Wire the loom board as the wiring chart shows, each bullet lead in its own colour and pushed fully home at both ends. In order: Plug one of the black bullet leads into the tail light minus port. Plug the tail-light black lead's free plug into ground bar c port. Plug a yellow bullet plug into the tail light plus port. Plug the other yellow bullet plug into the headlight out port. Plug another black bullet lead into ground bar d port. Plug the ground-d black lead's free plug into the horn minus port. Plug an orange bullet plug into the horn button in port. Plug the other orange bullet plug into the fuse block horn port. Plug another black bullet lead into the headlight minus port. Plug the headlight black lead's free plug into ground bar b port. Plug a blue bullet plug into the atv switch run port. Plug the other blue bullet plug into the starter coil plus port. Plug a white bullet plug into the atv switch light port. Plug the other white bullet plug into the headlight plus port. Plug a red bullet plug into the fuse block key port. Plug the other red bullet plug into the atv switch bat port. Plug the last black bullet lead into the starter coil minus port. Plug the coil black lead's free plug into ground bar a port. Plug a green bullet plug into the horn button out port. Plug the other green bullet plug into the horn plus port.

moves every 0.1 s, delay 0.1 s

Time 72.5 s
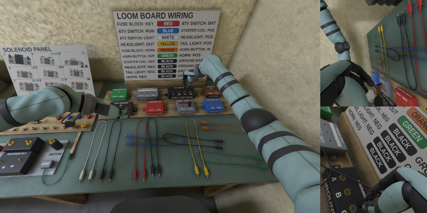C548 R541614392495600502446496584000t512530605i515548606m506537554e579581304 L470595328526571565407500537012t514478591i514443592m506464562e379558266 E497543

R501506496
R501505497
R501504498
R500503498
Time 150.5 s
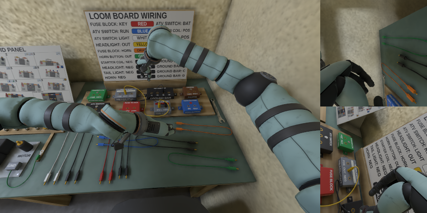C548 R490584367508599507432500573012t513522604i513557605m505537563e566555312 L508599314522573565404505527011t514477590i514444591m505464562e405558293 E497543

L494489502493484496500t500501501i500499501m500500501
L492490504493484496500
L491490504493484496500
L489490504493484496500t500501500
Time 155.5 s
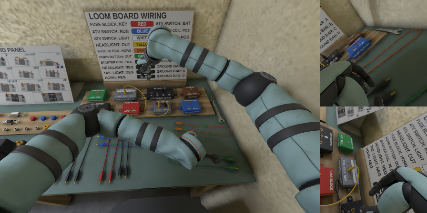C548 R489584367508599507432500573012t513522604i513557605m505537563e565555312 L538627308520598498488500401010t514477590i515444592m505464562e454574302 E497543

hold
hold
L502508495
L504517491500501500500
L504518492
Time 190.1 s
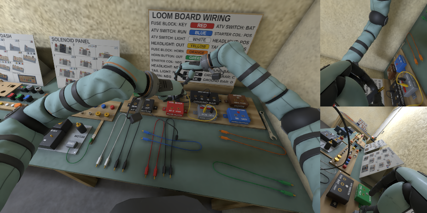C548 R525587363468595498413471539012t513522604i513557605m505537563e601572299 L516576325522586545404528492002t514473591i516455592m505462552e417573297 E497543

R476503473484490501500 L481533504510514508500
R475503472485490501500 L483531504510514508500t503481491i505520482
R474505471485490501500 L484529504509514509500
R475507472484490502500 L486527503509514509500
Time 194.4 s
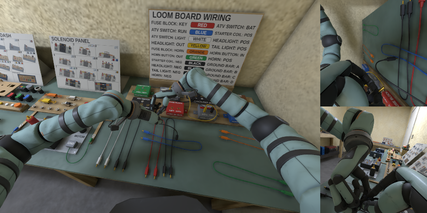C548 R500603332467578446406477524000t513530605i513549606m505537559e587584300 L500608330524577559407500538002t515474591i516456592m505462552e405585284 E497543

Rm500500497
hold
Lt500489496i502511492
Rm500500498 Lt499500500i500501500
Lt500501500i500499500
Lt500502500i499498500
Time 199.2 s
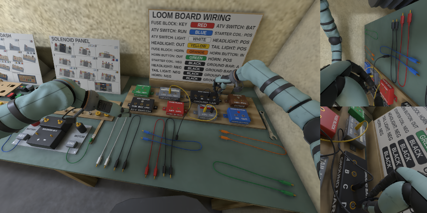C548 R581615380508599508432500573001t513530605i513548606m505538552e612572290 L471596328524577559407500538012t514478590i514443592m505464562e383570269 E497543

R500503499
R500503499
R500503499
R500504499
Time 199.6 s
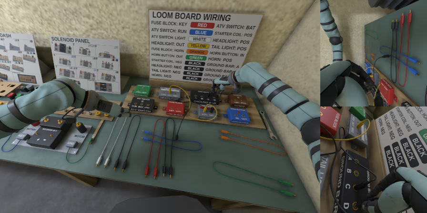C548 R580617380508599508432500573001t513530605i513548606m505538552e612573290 L471596328524577559407500538012t514478590i514443592m505464562e383570269 E497543

hold
hold
hold
R502502498t502517494i503482493
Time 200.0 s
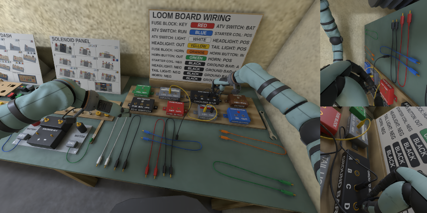C548 R580618381508599508432500573001t512530604i513548606m505538552e612574291 L471596329524577559407500538012t514478590i514443592m505464562e383570269 E497543

R503501498t502518493i503481492
R502503498i503481492
R502505498t503518493
hold
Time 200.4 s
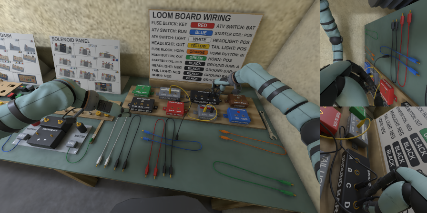C548 R581618380508599508432499573000t510531604i519547606m505538552e612574290 L471596329524577559407500538012t514478590i514443592m505464562e383570269 E497543

R501503498
hold
hold
R502500499t504513496i499485494
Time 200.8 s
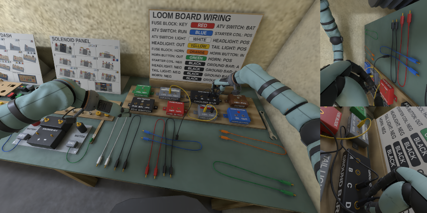C548 R581619380508599508432499573000t509531604i517547606m505538552e612574290 L471596329524577559407500538012t514478590i514443592m505464562e383570269 E497543

R502498499t501504499i499495499
R501498499t500499500i501500500
R501498499i502501500
R502500499498500502500t500499499i501502499
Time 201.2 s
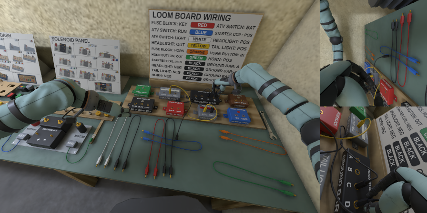C548 R581618380508599508432500573001t508529604i515548606m505538552e612574290 L471596328524577559407500538012t514478590i514443592m505464562e383570269 E497543

R502500500496500504500t501499500i501502500
R501500500t501496500i500505500m500500502
Rt503496500i499505499m500499505
Rt503497500i498503499
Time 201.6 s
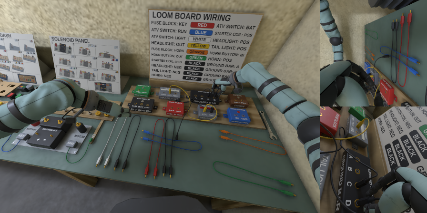C548 R582619380504600504432500573004t509528604i517551606m505538552e610574291 L471596328524577559407500538012t514478590i514443592m505464562e383570269 E497543

Ri498501499m500500506
Rt502500500i498500500m500500507
Ri498500500m500500508
Rm500500508
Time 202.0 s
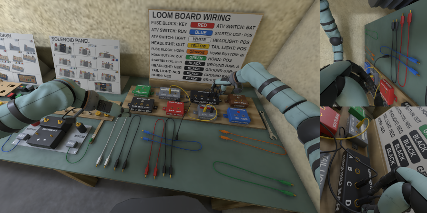C548 R582619380504600504432500573008t512525604i515554605m505537559e610574291 L471596328524577559407500538012t514478590i514443592m505464562e383570269 E497543

hold
hold
Rm499500503
hold
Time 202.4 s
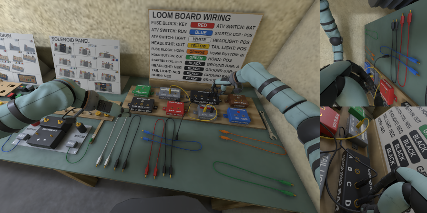C548 R582619380504600504432500573008t512525604i513554605m505537566e610574291 L471596328524577559407500538012t514478590i514443592m505464562e383570269 E497543

R500499499500495500500
R499499499500488500500i499499500m500500501
R498499499500483500500
R499499499500482500500m500500499
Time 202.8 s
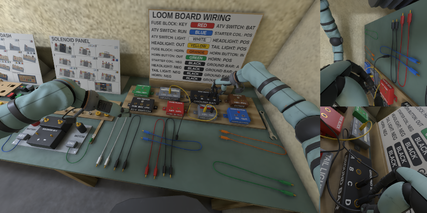C548 R581619381504600504426500567008t512525604i513554605m505536567e609574293 L471596328524577559407500538012t514478590i514443592m505464562e383570269 E497543

R499499499500488500500
Rm500500498
Rm500500498
R500498498500500500500m500500498
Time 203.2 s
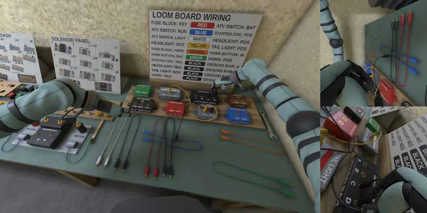C548 R581619380503600505415500553007t512525604i513553605m505536565e605574295 L471596328524577559407500538012t514478590i514443592m505464562e383570269 E497543

Rm500501498
R499499499m501501498
hold
R500499499500495500500t500504500i500496500
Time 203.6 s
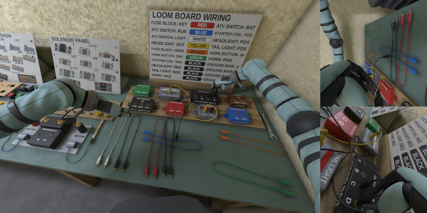C548 R581619380503600505415500553007t512525604i513553605m505537562e605574296 L471596328524577559407500538012t514478590i514443592m505464562e383570269 E497543

R499498499500488500500
R498498499500489500500i500495500m499500501
R499498499500495500500t500503501i500501500
Rt500500501i500499500
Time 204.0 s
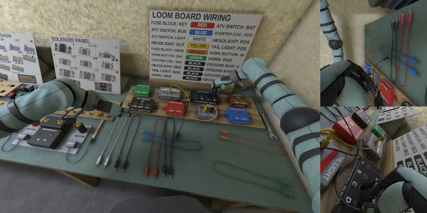C548 R581619381502600505409499542003t513528604i513551606m506537562e601573298 L471596328524577559407500538012t514478590i514443592m505464562e383570269 E497543

Rt500504499i501494498m500499500
Rt501509497i502488497m500500497
Rt501513495i502485495
Rt501512496m500500497
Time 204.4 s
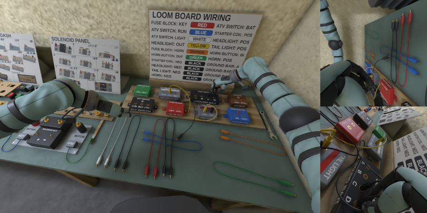C548 R581619381502600505409500541001t513529604i513550605m505536561e601572299 L471596328524577559407500538012t514478590i514443592m505464562e383570269 E497543

Rm500500497
Ri502487495
Rm500500497
hold
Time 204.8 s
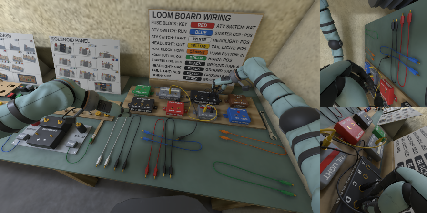C548 R581619381502600505409500541000t513530604i513548605m505537557e601572299 L471596328524577559407500538012t514478590i514443592m505464562e383570269 E497543

hold
Rm500500498
hold
hold
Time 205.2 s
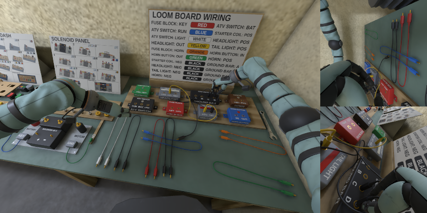C548 R581619381502600505409500541000t513530604i513548605m505537555e601572299 L471596328524577559407500538012t514478590i514443592m505464562e383570269 E497543

Rm500501498
hold
R500502498t502521491i504479490m500501499
R502506497t504529485i506471484
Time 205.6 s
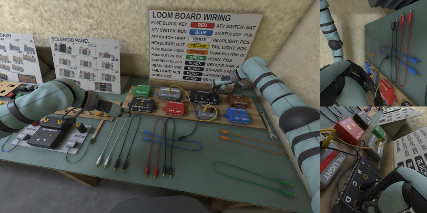C548 R581619381502600505409500541001t513530604i513548605m505538553e601572299 L471596328524577559407500538012t514478590i514443592m505464562e383570269 E497543

R503509497t504530485i506470483
R502512497
R502512498
R503511499499499499500
